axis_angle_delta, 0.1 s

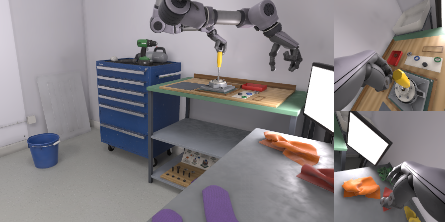R 380 -400 1120, 0 0 -100, 98 -18 0, 53, tips 15 13 124, 24 81 125, 5 81 126, -11 40 66, -27 38 59. L 413 377 1107, 2 4 -100, -99 -15 -2, 0, tips 15 -47 118, 21 -52 122, 5 -51 121, -12 -43 56, -28 -40 51. Base. Camera -215 -1330 1243, 15 95 -29, 99 -16 1

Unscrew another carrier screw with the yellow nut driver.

right position: 0.0 -0.1 0.0; gripper: 5.3; thumb: 0.1 -0.1 0.0; index: 0.0 0.0 0.0; middle: 0.0 0.0 0.0; ring: 0.0 0.0 0.0; little: 0.0 0.0 0.0
left position: 0.1 0.0 0.0; rotation: 0.02 -0.01 1.00 32.0; thumb: 0.3 -2.0 -1.0; index: -0.1 1.5 -0.5; middle: 0.0 1.1 -0.5; ring: 0.0 0.0 0.0; little: 0.0 0.0 0.0
base: 0.0 0.0 0.0
